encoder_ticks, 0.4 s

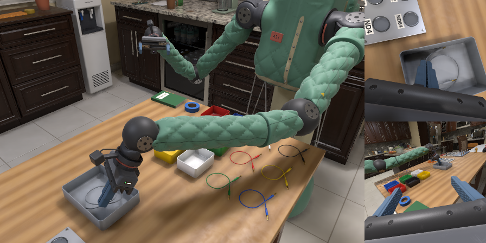R joints 1 37 23 130 -81 61 -37, 616 -370 202, 60 80 -7, 80 -60 7, 110. L joints 71 10 -49 45 -134 68 5, 1167 96 44, 51 -18 -84, -33 -94 0, 1. Torso joints 559. Camera 1368 598 602, -58 -61 -53, -73 69 1
2062,2469,2312,3523,1128,2744,1628,110,2857,2163,1496,2561,529,2816,2106,1,559

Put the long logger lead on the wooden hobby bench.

2062,2469,2312,3523,1128,2744,1627,110,2898,2180,1495,2608,546,2882,2129,0,559
